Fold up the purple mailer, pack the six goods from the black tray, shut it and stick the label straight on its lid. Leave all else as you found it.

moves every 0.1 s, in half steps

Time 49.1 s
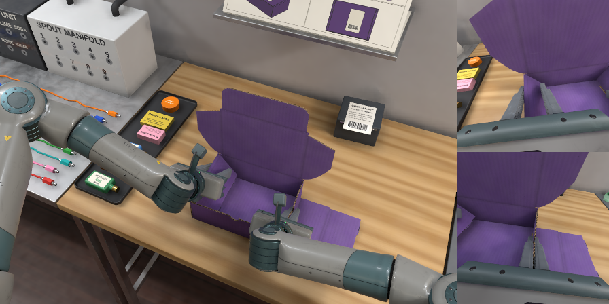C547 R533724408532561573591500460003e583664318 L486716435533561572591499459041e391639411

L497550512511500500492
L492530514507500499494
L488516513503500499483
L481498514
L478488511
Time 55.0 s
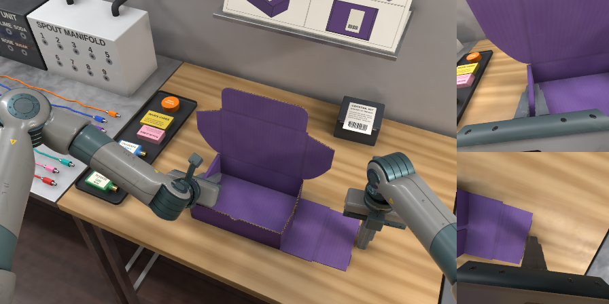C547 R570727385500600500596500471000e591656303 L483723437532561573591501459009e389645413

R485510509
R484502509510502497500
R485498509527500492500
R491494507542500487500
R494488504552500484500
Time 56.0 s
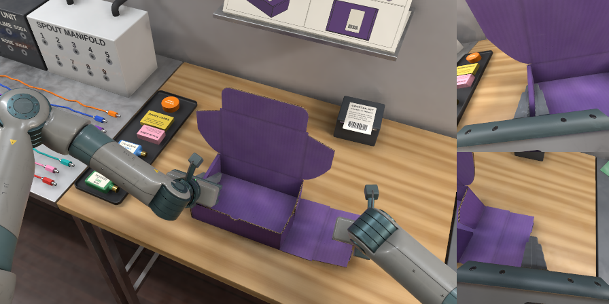C547 R569723386517587546594498467000e599660282 L483723437532561573591501459009e389645413

R471436514528510505500
R458418524520498521500
R447408535516482535500
R436404546519472540500
R427408557519470538500
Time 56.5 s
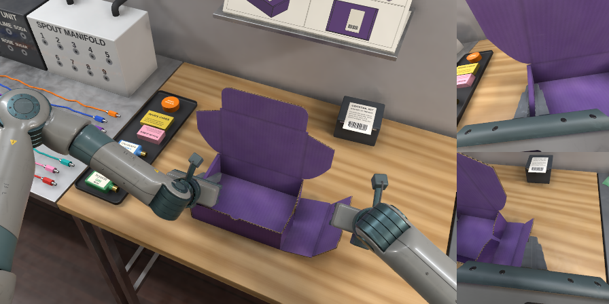C547 R560706391502580560594519472000e600658278 L483723437532561573591501460009e389645413

R422418566517478526500
R420436569513490510500e482476562
R426458567510500496524e475468578
R438480557508508486500
R452500545507514483540
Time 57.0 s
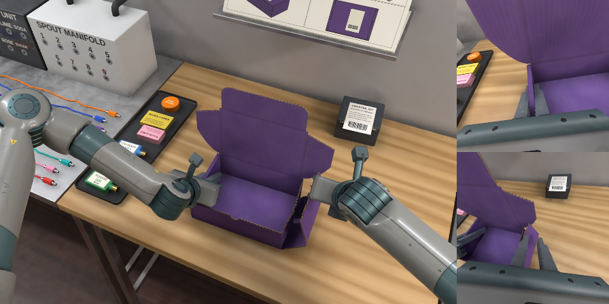C547 R546696404497575566595523478038e596653288 L482723437531561573592501460009e389645413

R462516536505518483524
R467522530506524490531
R468528521509532499500
R474526511509530504516
R483520504507520505500
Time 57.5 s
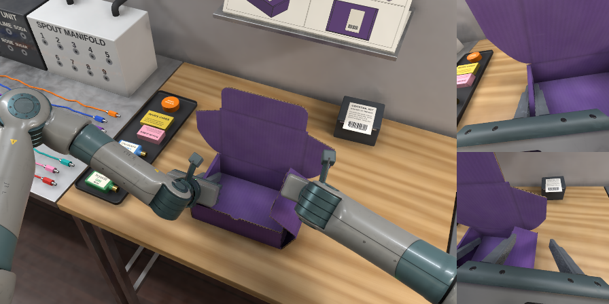C547 R539700408512571569590521462089e591653301 L482723437531561573592501460009e389645413

R493508501
hold
R499502502500502500500
hold
hold
hold
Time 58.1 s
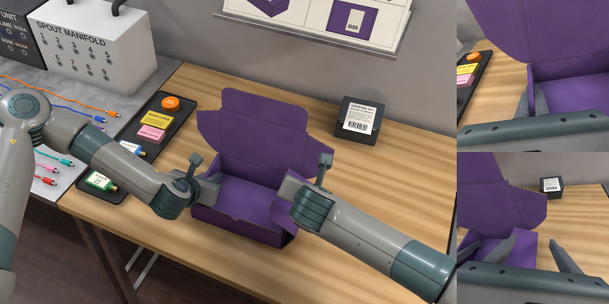C547 R539701408513571569589523460089e591653302 L483723437531561573591501459009e389645413

R496514509503500508500 L502518505510500497500
R492528514509500515500
R488536519511500515500
R484534519511500511493
R480526518509500506500 L500518504
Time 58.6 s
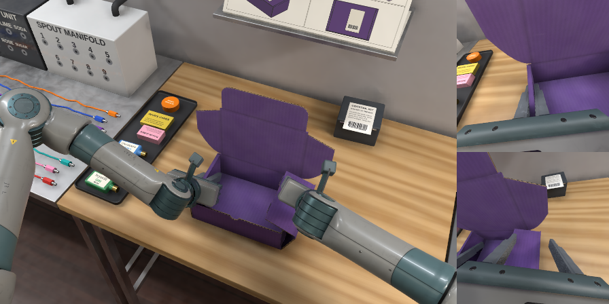C547 R537705410508568572587530462087e592659302 L483723437531561573591501459009e389645413

R476518516506500500491
R476512516503502497500
R476508516502502494490
R477508514500502489500
R480510513499502482492
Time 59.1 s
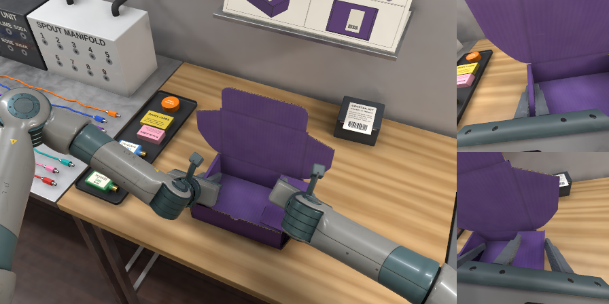C547 R533708413509566575587531462064e589661307 L483723437531561572591501459009e389645413

R485514511494502472500e464480557
R492520510492500462500e461478560
R499528508493500458500e459480559 L500518504
R505538509494500461491
R510548506497502469500
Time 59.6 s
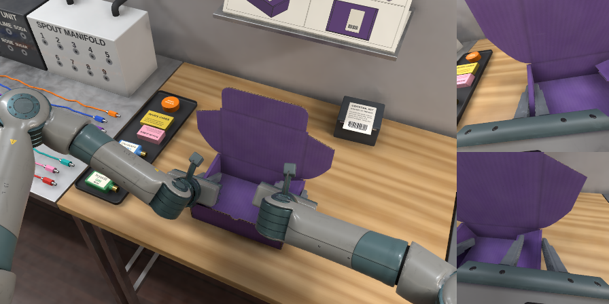C547 R531711415524564573591511461048e582658318 L483724437531562572591501459009e389645413

R515548506503502477492
R516546504506502485500
R514546503507500492494
R517526500506500496500
R519510495503500497483
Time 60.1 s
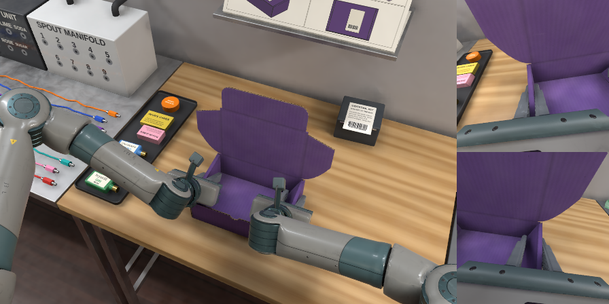C547 R533721416533558574592500460034e581663321 L483724437531562572591501459009e389645413

R523492492
R525488491501500498500
R523488492
R519490495499502497490
R516492498499502497481
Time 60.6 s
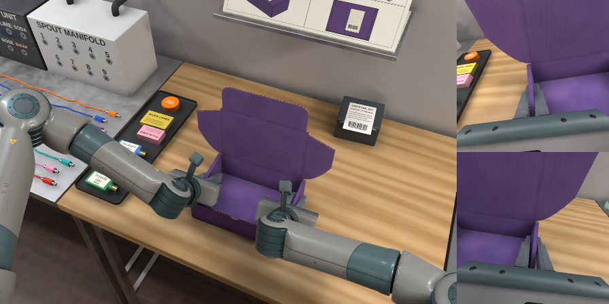C547 R536719415531558575592501461012e583663317 L483724437532562572591500459009e389645413

hold
hold
hold
hold
R507508499
R508518497
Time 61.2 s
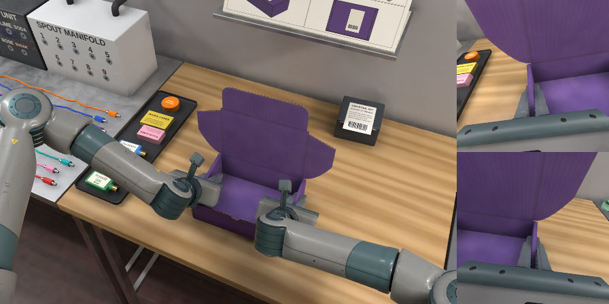C547 R537719415533558574592499460009e583663318 L483724437532562572591500459009e390645413

R508530497
R510538497
R510550497
R510560497500500500500
R510558496
